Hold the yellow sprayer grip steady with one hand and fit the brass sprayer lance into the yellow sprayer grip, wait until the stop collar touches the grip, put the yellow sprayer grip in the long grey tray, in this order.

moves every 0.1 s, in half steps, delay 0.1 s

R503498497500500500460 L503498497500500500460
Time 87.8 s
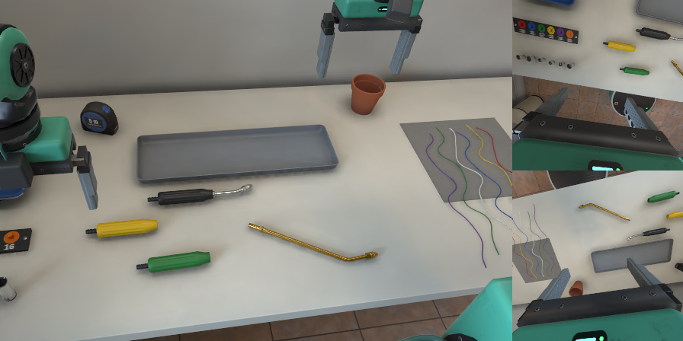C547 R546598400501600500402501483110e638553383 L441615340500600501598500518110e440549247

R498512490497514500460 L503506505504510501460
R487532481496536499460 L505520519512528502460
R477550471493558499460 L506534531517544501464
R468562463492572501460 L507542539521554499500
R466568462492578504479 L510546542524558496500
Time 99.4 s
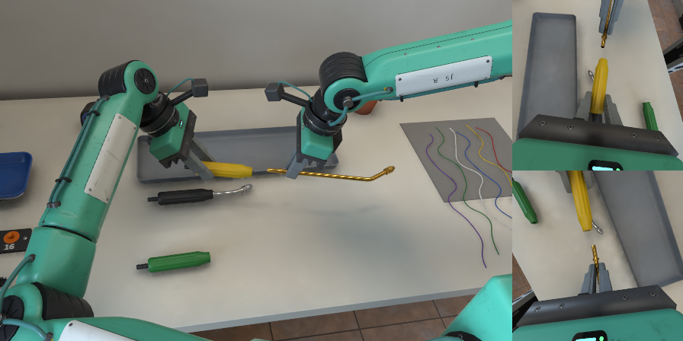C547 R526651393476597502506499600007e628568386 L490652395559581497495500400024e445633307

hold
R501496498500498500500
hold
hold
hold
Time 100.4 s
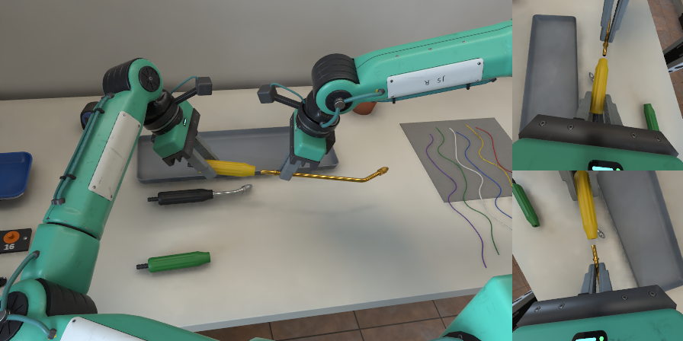C547 R523652393476597502505499600007e625570385 L490652395559581497495500400024e446633308

L504498498
hold
R501498498
hold
hold
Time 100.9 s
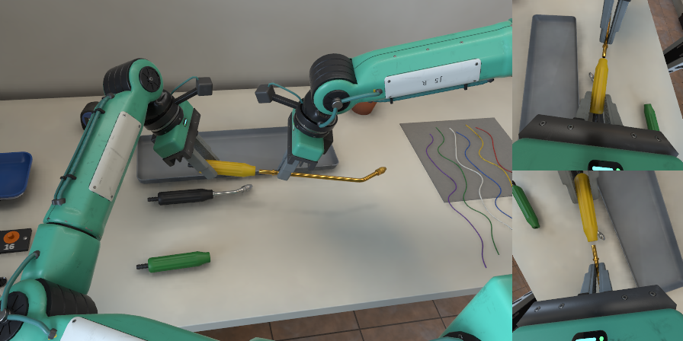C547 R522652393476597502505499600007e624570385 L491652395559581497495500400024e446633308

hold
R500498497
R496498499
R493498499
R493498499
R493498499
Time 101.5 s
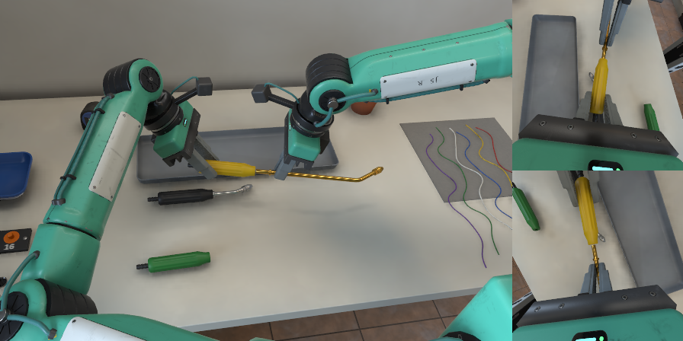C547 R521652393476597502505499600007e623570385 L491652395559581497495500400024e446633308

R493498499
hold
hold
hold
R494498498
R483498499
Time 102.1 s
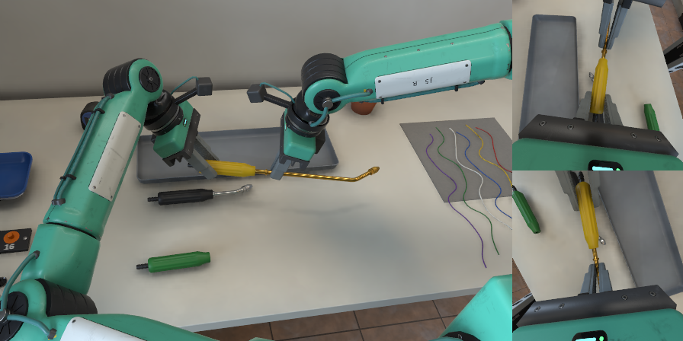C547 R519652393476597502505499600007e622571385 L491652395559581497495500400024e446633308

R474498500
R472496500
R470496499
R466496498
R468496498
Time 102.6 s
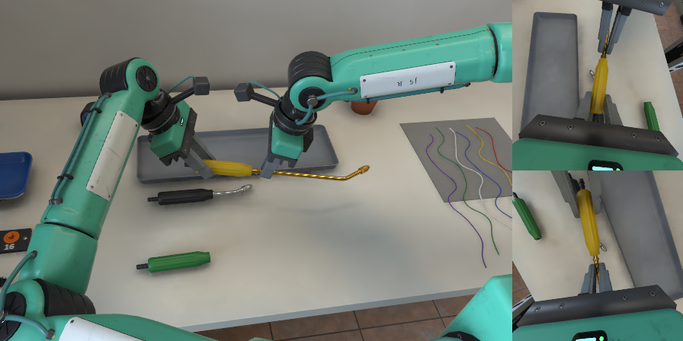C547 R514652394477597502505500600007e616573383 L489652395558582497495500400024e445632308

R470496499
R474494497
R484494497
R500494497
R514496496
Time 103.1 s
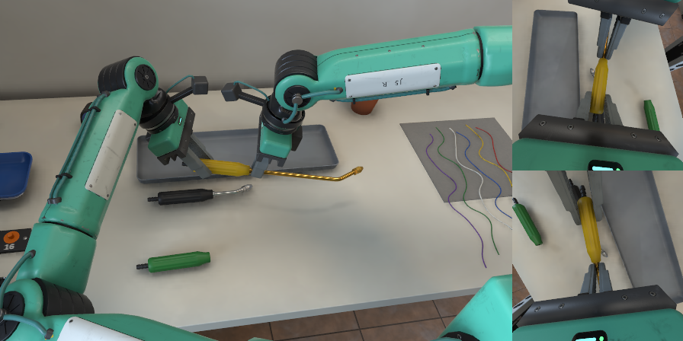C547 R511652394479598502505499600007e612574382 L488651395557582497495500400024e445632308

R524496496
R528496497e524494509
R523496498e515492504
hold
hold
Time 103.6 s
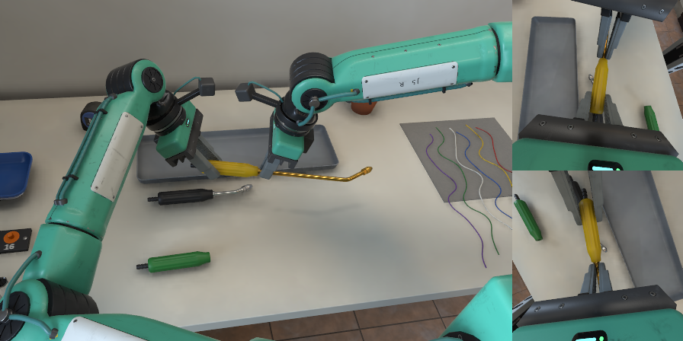C547 R515652393475597502505499600007e617572383 L492652395559581497494500400024e446633308

hold
R511498499
hold
R503498497500500500500
hold
R504496498
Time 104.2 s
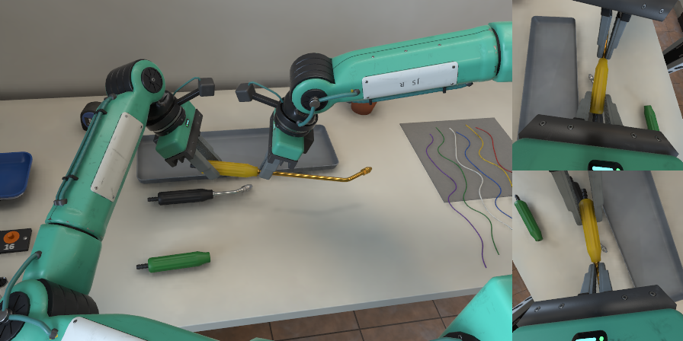C547 R514652393475597502506499600007e617572383 L491652395559581496494500400024e446633308

hold
hold
R503498497500500500500
hold
hold
hold
R504498498
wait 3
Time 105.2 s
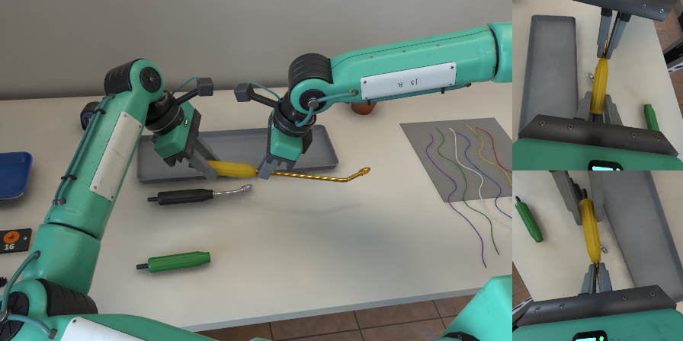C547 R514653393475597502506499600007e617572383 L491652395559581496494500400024e446633308

R504498498500500500529
hold
hold
hold
R504494498
R517468498500500497500
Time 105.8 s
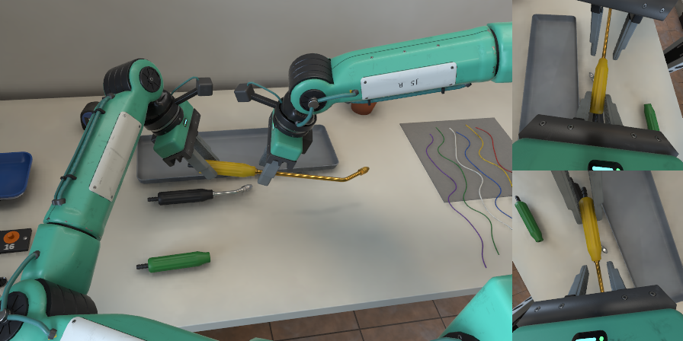C547 R514653393475597502506499600036e617572383 L491652395558581497495500400024e446633308

R534434497 L501496498
R547416489 L492496509500496500500
R558416480 L480494525500490500500
R561428475 L465494543500484500500
R563440474 L450496558500480500500
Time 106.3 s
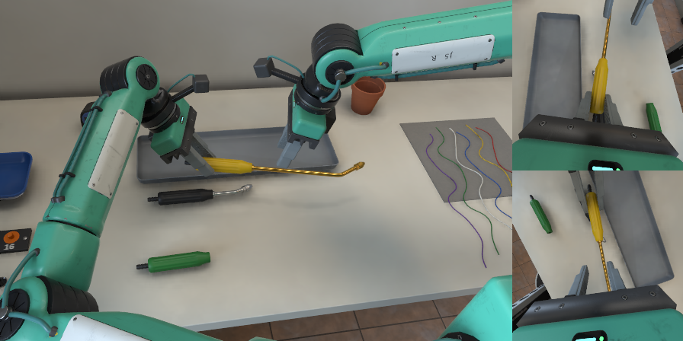C547 R523637391476597502506499600036e627562384 L488651398558581499498500400024e446632309

R557452474 L445500564500478503500
R550460476 L447506562500478503500
R542466480 L456518551500484503500
R534472484 L467532538502490501500
R523484488 L480538522
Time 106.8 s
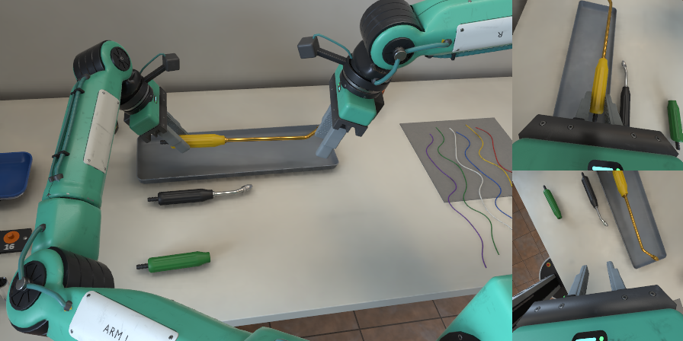C547 R536625386476597502506499600036e641552383 L474653414557582508515499401024e450630318

L487536513
L493522505
hold
hold
L504496498
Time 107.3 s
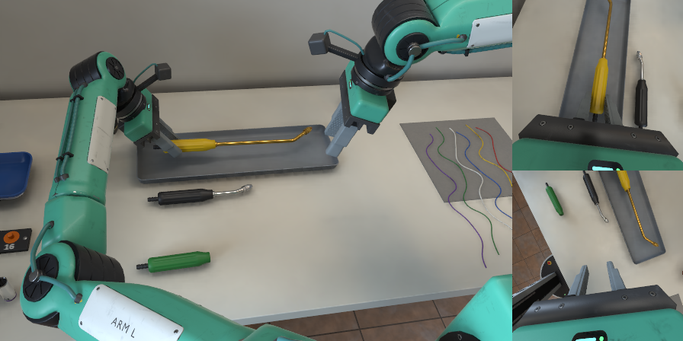C547 R539623384476597502506500600036e644551382 L471661418556582510517500402024e452631320

hold
L503500500
L501504498
L503508497
L503508497
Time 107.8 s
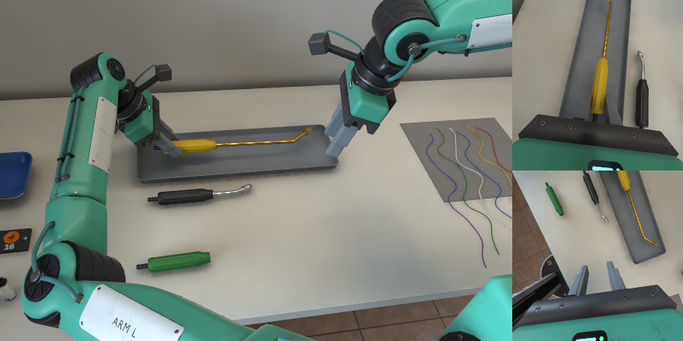C547 R539623384476597502506500600036e644551382 L471661418556582510517500402024e452631320

L503508497
L503508497
L504508498
L503508500
L501508498
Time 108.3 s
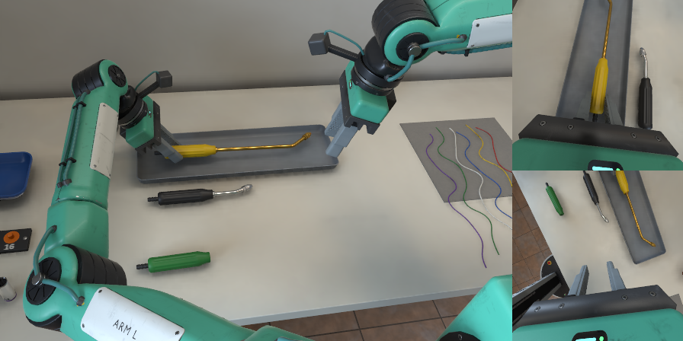C547 R539623384476597502505500600036e643551382 L471665418556582510517500402024e452633320

L501508498
L503508497
L503508497
L503508497
L501508498
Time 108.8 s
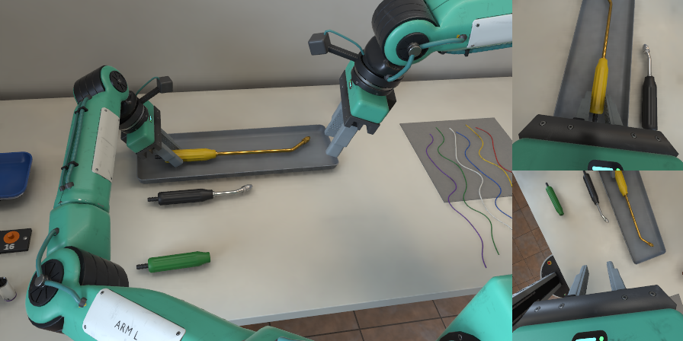C547 R539623384476597502506500600036e644551382 L471668418556582510517500402024e453634320

L501496498
hold
hold
hold
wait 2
L503498497500500500514
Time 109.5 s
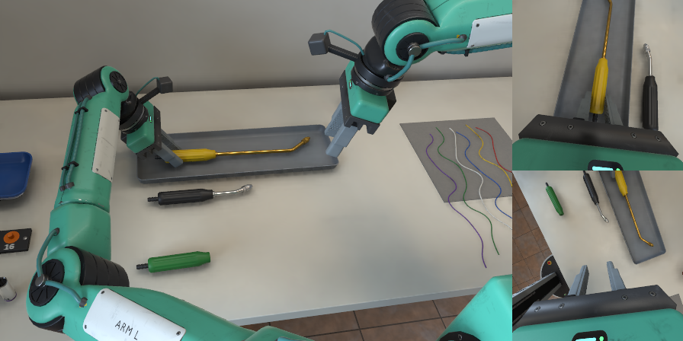C547 R539623384476597502506500600036e643551382 L471668418556582510517500402024e453634320

hold
hold
hold
hold
hold
L500460497
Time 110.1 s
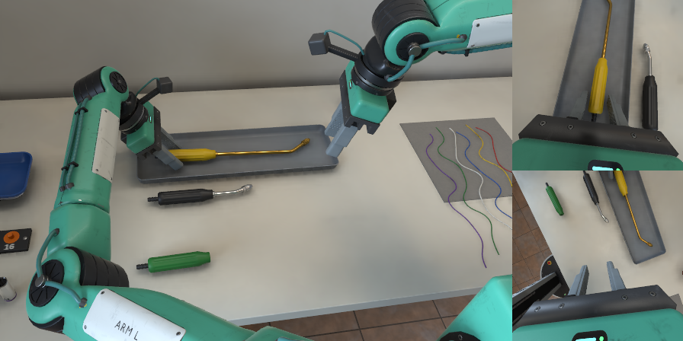C547 R539623384476597502506500600036e644551382 L471668418556582510517500402038e453634320

L497424495
L486408486
L476414475
L470424473
L472436474
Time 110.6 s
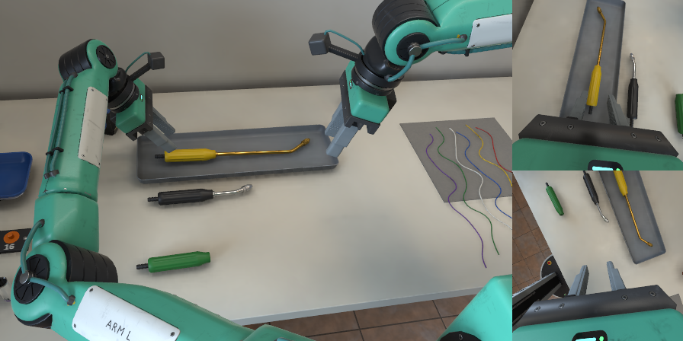C547 R539623384476597502505500600036e644551382 L467652415556582510517500402038e449628319

L476452475
L482462480
L492476488
hold
hold
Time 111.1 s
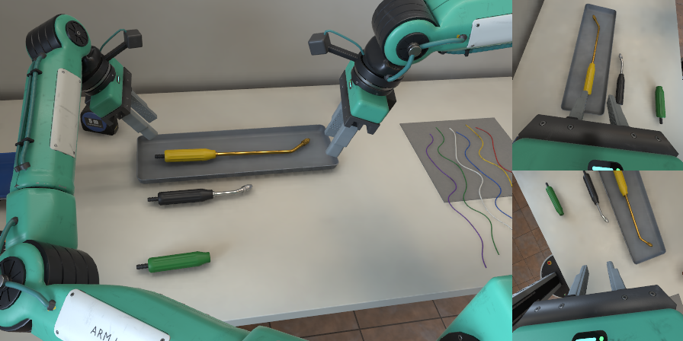C547 R539623384476597502506500600036e644551382 L461640409556582510517500402038e446624316

hold
hold
hold
L501498498
hold
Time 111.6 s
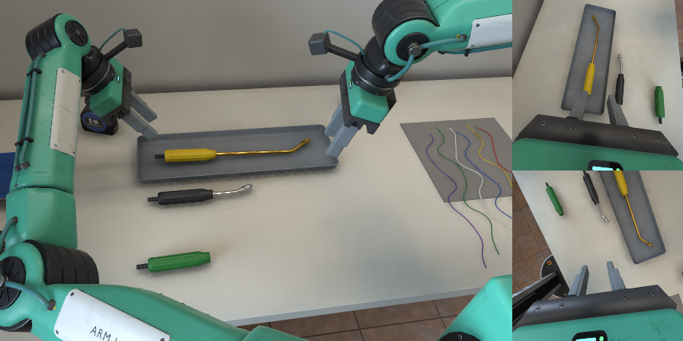C547 R539623384476597502506500600036e644551383 L461640409556582510517500402038e446624316

hold
hold
hold
hold
hold
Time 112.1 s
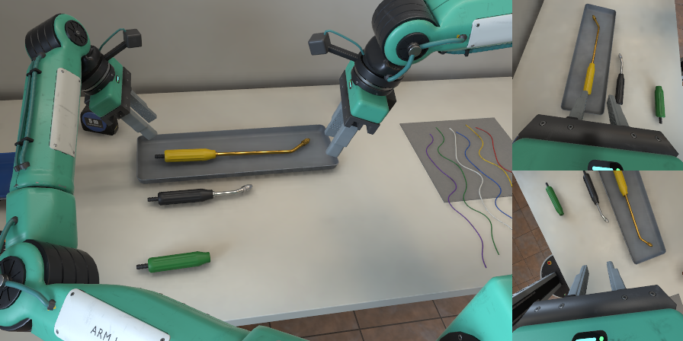C547 R539623384476597502506500600036e644551382 L461640410556582510517500402038e446624316

hold
hold
hold
hold
hold
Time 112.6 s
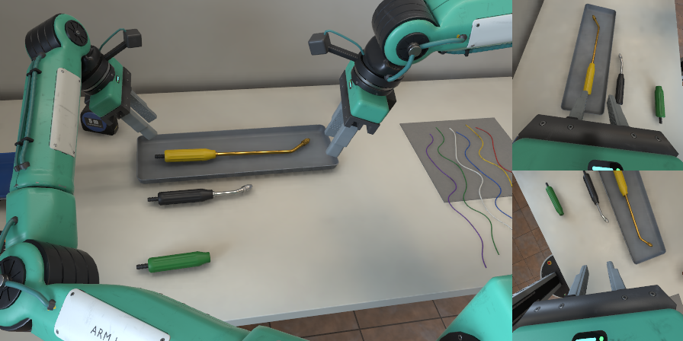C547 R539623384476597502506500600036e644551382 L461640410556582510517500402038e446624316

done
